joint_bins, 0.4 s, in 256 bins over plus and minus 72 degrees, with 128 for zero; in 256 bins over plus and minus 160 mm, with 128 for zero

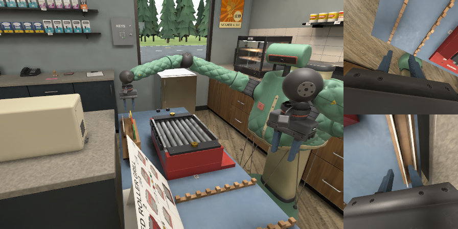R joints 116 30 -125 65 -61 81 116, 985 -302 154, 0 0 -100, 100 0 0, 38. L joints 114 81 -86 113 105 -113 -130, 582 536 281, 0 0 -100, 24 -97 0, 42. Torso joints 487. Base. Camera 1038 898 613, -26 -88 -40, -96 28 0

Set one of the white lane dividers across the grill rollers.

123 129 127 130 125 123 129 56 128 128 128 128 128 128 128 97 128 128 128 128
